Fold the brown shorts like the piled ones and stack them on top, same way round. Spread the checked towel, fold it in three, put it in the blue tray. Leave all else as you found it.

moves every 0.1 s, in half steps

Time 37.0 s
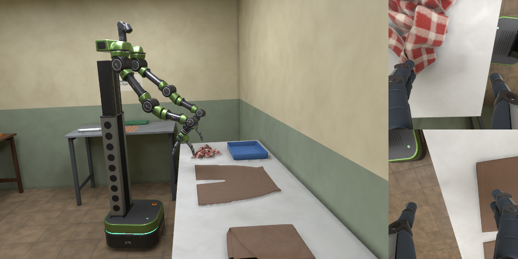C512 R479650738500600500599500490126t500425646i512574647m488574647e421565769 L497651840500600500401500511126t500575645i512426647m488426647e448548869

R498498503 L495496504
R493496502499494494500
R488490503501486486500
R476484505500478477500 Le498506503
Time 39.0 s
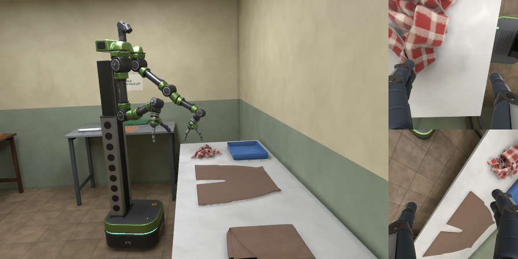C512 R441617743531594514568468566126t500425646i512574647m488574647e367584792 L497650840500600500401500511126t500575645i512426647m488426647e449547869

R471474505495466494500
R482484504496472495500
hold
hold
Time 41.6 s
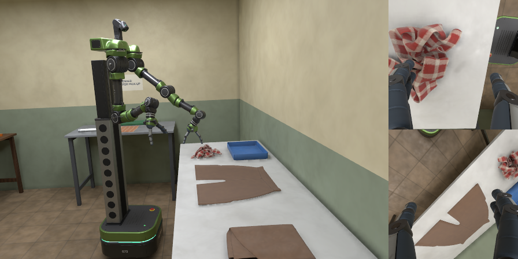C512 R439614717531593518555467577126t500425646i512574647m488574647e363584766 L496650814500600500400500508126t500575645i512426647m488426647e447547842

B503447505
B504443505
B504441506
B504438506
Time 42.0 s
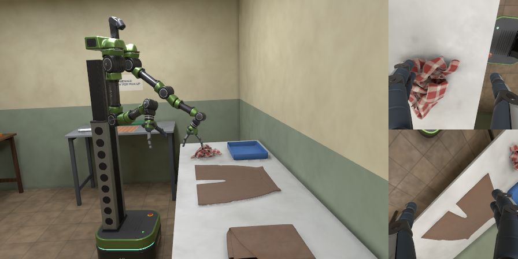C512 R441615691531593518553467578126t500425646i512574647m488574647e364584742 L496650789500600500400500507126t500575645i512426647m488426647e447547819

B504437506
B505435507
B505434507
B505433507
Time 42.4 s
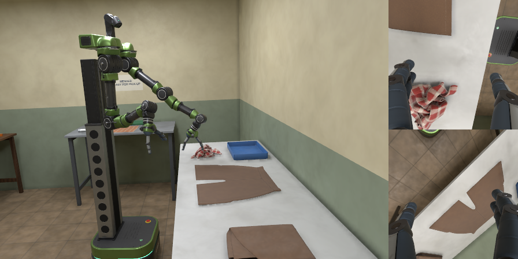C512 R442614667530593519552467579126t500425646i512574647m488574647e365584714 L496650767500600500400500505126t500575645i512426647m488426647e446547793

B504433506
B504433507
B504434507
B505435507
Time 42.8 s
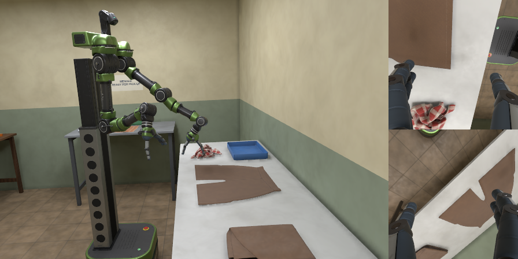C512 R445615637530593520550467580126t500425646i512574647m488574647e367584686 L497650737500600500400500503126t500575645i512426647m488426647e446547766

B505437506
B504439506
B504441506
B504443505
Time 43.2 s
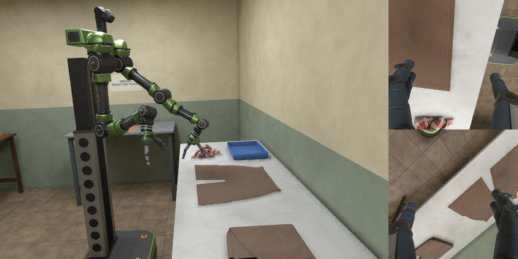C512 R449615612530593520549467581126t500425646i512574647m488574647e369584659 L498650714500600500400500501126t500575645i512426647m488426647e447547741

B504446505
B503450505
B503454505
B502458504
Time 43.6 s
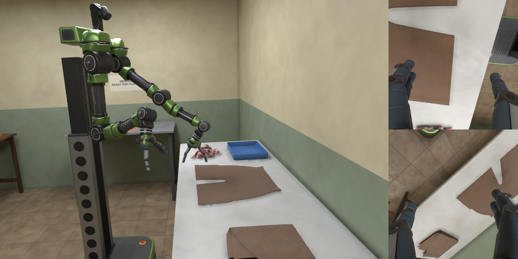C512 R451615594529593521547467582126t500425646i512574647m488574647e371584637 L499650696500600500400500499126t500575645i512426647m488426647e448547720

B502462504
B502466503
B502471503
B502476502
